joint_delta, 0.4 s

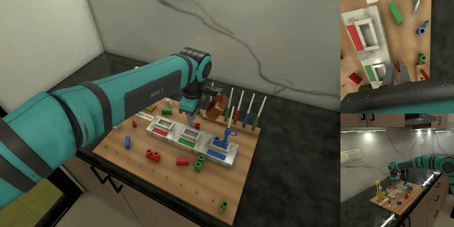R joints 25 18 87 0 75 78, 758 -322 58, 0 0 -100, 97 -23 0, 14. Camera 286 -381 587, 66 19 -72, 22 -97 -6

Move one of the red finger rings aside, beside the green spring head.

R499502506498492504500
